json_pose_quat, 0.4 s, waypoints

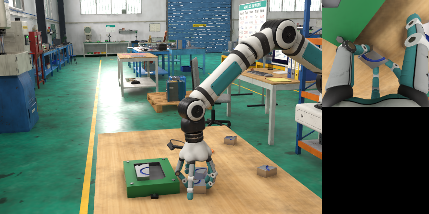R 659 182 26, -8 1 -100, -98 17 9, 53, tips 0 -35 146, 99 -32 140, 19 29 145, -19 28 146, -99 -33 140. Base. Camera 933 1227 520, -14 -97 -21, -99 15 -2
{"arm": {"position": [0.659, 0.182, 0.026], "rotation": [0.028, 0.642, -0.765, -0.033], "gripper": 0.053, "thumb": [0.000, -0.035, 0.146], "index": [0.099, -0.032, 0.140], "middle": [0.019, 0.029, 0.145], "ring": [-0.019, 0.028, 0.146], "little": [-0.099, -0.033, 0.140]}, "base": [0.000, 0.000, 0.000]}

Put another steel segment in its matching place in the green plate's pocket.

{"arm": {"position": [0.660, 0.183, 0.027], "gripper": 0.038, "thumb": [0.000, -0.018, 0.139], "index": [0.091, -0.030, 0.145], "middle": [0.015, 0.017, 0.141], "ring": [-0.015, 0.015, 0.141], "little": [-0.093, -0.030, 0.143]}}
